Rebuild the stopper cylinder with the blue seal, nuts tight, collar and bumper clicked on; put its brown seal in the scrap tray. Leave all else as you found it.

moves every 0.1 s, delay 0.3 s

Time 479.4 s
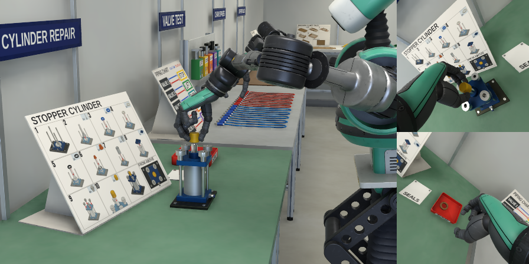C513 R530575716500600500402500520022t515522624i515573626m507544574r490540566l479539559e620563752 L500589623500600500598500479019t515469624i524435625m506436625r490457556l478458551e544531535

L500505500
L500505500t502492498i499505500m500502500
L500505500t502493498i499504499
L500506500
L501505500t501493498
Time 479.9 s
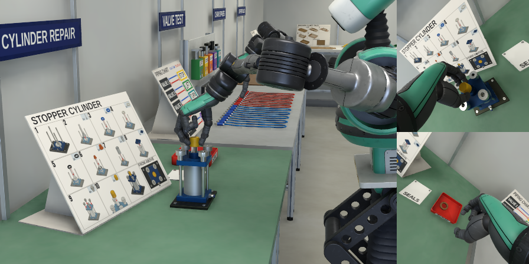C513 R530576716500600500402500520022t515522624i515573626m507544574r490540566l479539559e620563752 L500592623500600500598500480019t515469624i524435625m506436625r490457556l478458551e543532535

L500500500t501492498
L500499500t501491498i499505499m500503499
hold
hold
hold
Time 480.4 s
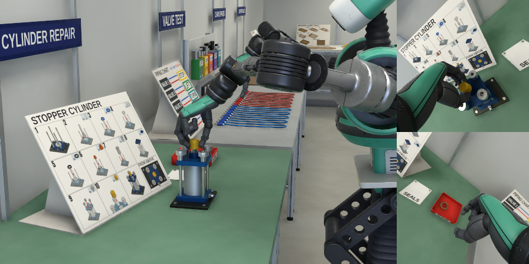C513 R530575716500600500402500520022t515522624i515573626m507544574r490540566l479539559e620563752 L500593623500600500598500480019t515469624i524434625m506436625r490457556l478458551e543533535

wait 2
L501502500t501489497i499507498m500505498
L501503500t502481494i499511497m499508497r500500501l500501501
L500504500t503476491i498513496m499511495
L500505500t503473489i498515495m499512495
L500506500t504471488i498516495m500513495r500500499l501500500
L500507500t505470487i498517494m500513494
L500507500
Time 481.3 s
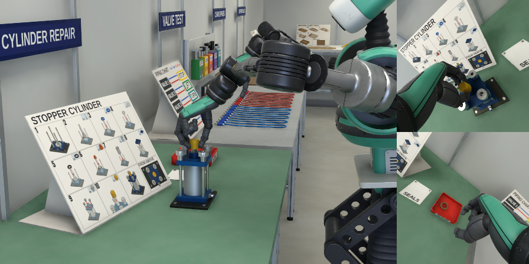C513 R530575716500600500402500520022t515522624i515573626m507544574r490540566l479539559e620563752 L500594623500600501598500480017t515468624i524435625m506437625r490457557l478459551e543533535

hold
L500504501
L500501500
L500498500
L500497501
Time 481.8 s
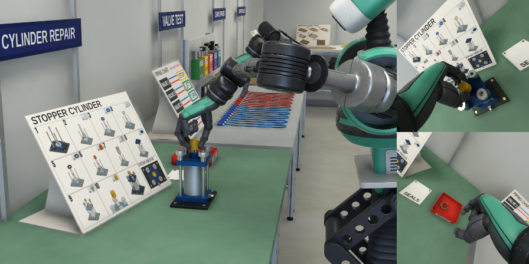C513 R531575716500600500402500520022t515522624i515573626m507544574r490540566l479539559e620563752 L500594623499600501598501480016t514468624i524435625m506438624r490457556l478459551e543534535

L501496501
hold
hold
hold
L501499500
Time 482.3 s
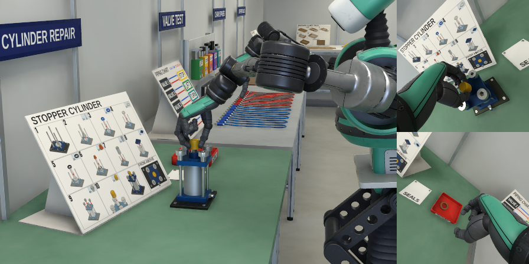C513 R530576716500600500402500520022t515522624i515573626m507544574r490540566l479539559e620563752 L500594623500600500598500480016t515468624i524435625m506438624r490457556l478459551e543534535

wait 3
Lt503481493i498511497m500508497
L500499501t500497499i500502499m500501499
Lt500501500i500499500m500499500
Lt500501500i500498500m500499500
Lt500501500i500498500m500498500
Lt501501500i500498500m500498500
Lt501509500i500493500m500492500r500502502l500501502
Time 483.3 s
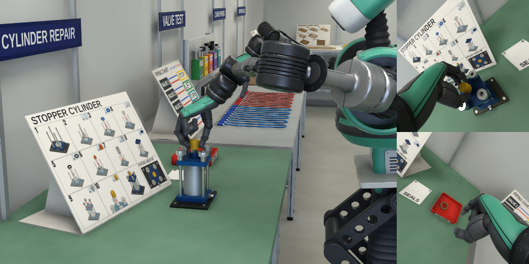C513 R530575716500600500402500520022t515522624i515573626m507544574r490540566l479539559e620563752 L500594623500600500598500480020t514470624i525434625m506436625r490457556l478459551e543534535

Lt501514500i499487500m500486500r500503504l501503503
Lt500518500i499483500m500483500r500502506l500502505
Li499488500
Li500495500r500500503l500500503
Lr500500502
Li500501500r500500502l501500502
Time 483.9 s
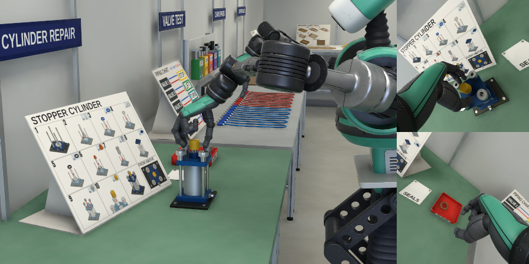C513 R530575716500600500402500520022t515522624i515573626m507544574r490540566l479539559e620563752 L500593623500600500598500480048t515483624i524420625m506421625r490460560l479461554e543533535

Lr500500502
Lr500500502l500500502
Lr500500502
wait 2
L500494500
L501479499
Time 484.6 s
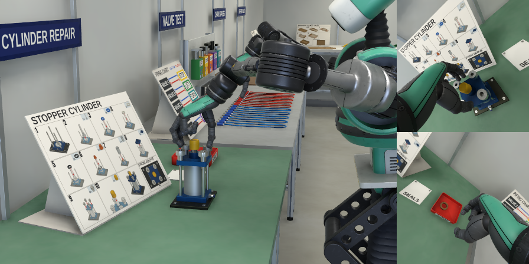C513 R530575716500600500402500520022t515522624i515573626m507544574r490540566l479539559e620563752 L500593623500600500598500480060t515491624i524416625m506416625r490460565l478461559e543533535

L501468492
L501469477
L501477462
L501486452e529506463
L501492448
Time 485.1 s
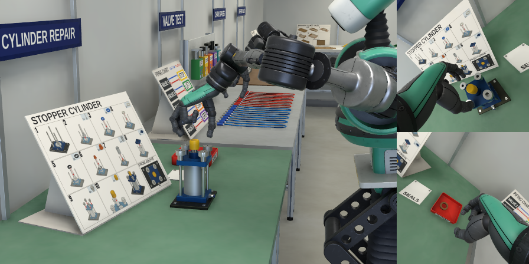C513 R530576716500600500402500520022t515522624i515573626m507544574r490540566l479539559e620563752 L500586622500600500598500480060t515491624i524416625m506416625r490460566l478461560e545531533

L501494447
L501495448
L501494449499500500500
L500494452
L500496460
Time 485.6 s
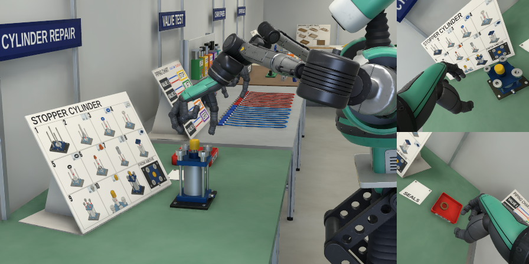C513 R530575716500600500402500520022t515522624i515573626m507544574r490540566l479539559e621563752 L501578597500600501598500480060t515491624i524416625m506416625r490460566l478461560e561537514

L501497472
L501498487
L500499497
hold
hold
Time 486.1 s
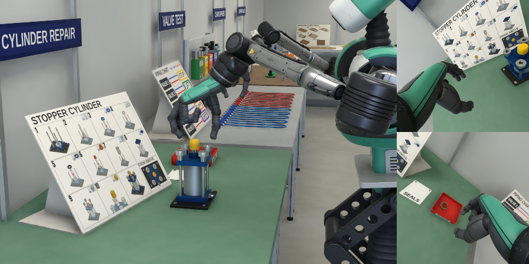C513 R530575716500600500402500520022t515522624i515573626m507544574r490540566l479539559e621563752 L501576574499600500598501480060t515491624i524416625m506416625r490460566l478461560e577546504

L500500500
hold
hold
hold
hold
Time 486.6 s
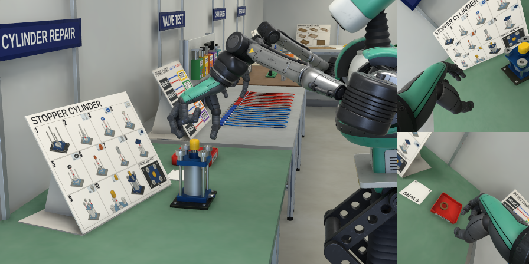C513 R530575716500600500402500520022t515522624i515573626m507544574r490540566l479539559e620563752 L501576574500600500598500480060t515491624i524416625m506416625r490460566l478461560e577546504

hold
hold
hold
hold
hold
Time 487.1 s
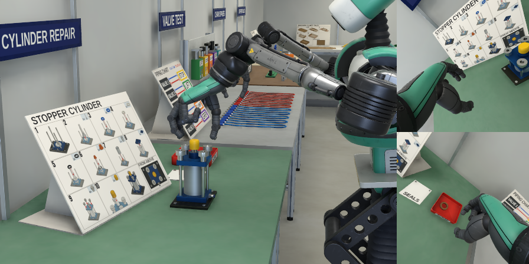C513 R530575716500600500402500520022t515522624i515573626m507544574r490540566l479539559e620563752 L501576574500600500598500480060t515491624i524416625m506416625r490460566l478461560e577546504

done
